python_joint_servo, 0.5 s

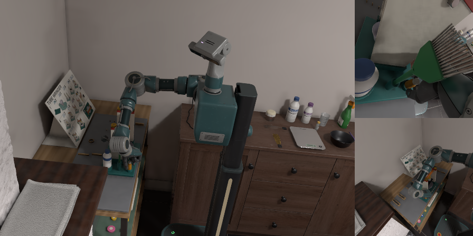R joints 87 4 -121 91 101 -94 -157, 392 0 66, 0 -2 -100, -46 -89 1, 29, tips 14 24 125, 24 69 126, 6 69 126, -10 41 62, -22 40 56. Torso joints 712. Base. Camera 206 1353 1194, -1 -85 -52, -99 -5 10
arm.servo_j([1.519, 0.068, -2.104, 1.592, 1.768, -1.643, -2.735])
arm.gripper.move(0.029)
arm.move_thumb(0.014, 0.024, 0.125)
arm.move_index(0.024, 0.069, 0.126)
arm.move_middle(0.006, 0.069, 0.126)
arm.move_ring(-0.010, 0.041, 0.062)
arm.move_little(-0.022, 0.040, 0.056)
torso.move(0.712)
base.move(0.000, 0.000, 0.000)

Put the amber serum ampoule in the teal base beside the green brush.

arm.servo_j([1.573, 0.093, -2.059, 1.647, 1.806, -1.687, -2.717])
arm.move_thumb(0.014, 0.025, 0.125)
arm.move_middle(0.007, 0.069, 0.126)
arm.move_ring(-0.010, 0.041, 0.066)
arm.move_little(-0.021, 0.040, 0.059)
